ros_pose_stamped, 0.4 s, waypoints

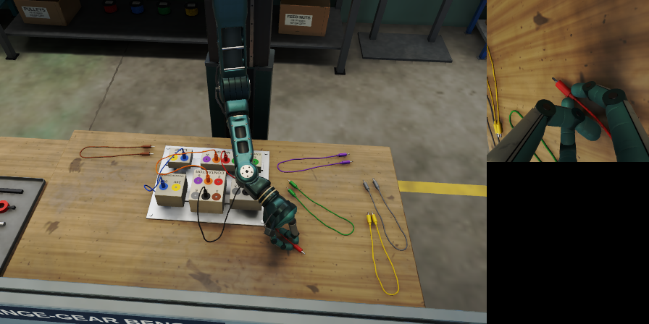R 480 235 858, 35 46 -82, -49 -65 -58, 22, tips 0 30 107, 12 7 151, -12 7 152. Base. Camera 1019 159 1866, -63 -8 -77, -13 99 0
pose: {position: {x: 0.4803, y: 0.2353, z: 0.8576}, orientation: {x: -0.903, y: 0.303, z: -0.096, w: 0.287}}
gripper: {position: 0.0223}
thumb: {thumb_x: 0.0000, thumb_y: 0.0296, thumb_z: 0.1066}
index: {index_x: 0.0125, index_y: 0.0072, index_z: 0.1515}
middle: {middle_x: -0.0125, middle_y: 0.0072, middle_z: 0.1515}
base: {forward: 0.0000, left: 0.0000, turn_left: 0.000}

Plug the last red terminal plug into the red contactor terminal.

pose: {position: {x: 0.4798, y: 0.2358, z: 0.8536}, orientation: {x: -0.904, y: 0.304, z: -0.095, w: 0.285}}
gripper: {position: 0.0010}
thumb: {thumb_x: 0.0000, thumb_y: 0.0286, thumb_z: 0.1045}
index: {index_x: 0.0001, index_y: 0.0000, index_z: 0.1451}
middle: {middle_x: -0.0005, middle_y: 0.0002, middle_z: 0.1449}
base: {forward: -0.0001, left: 0.0000, turn_left: 0.000}
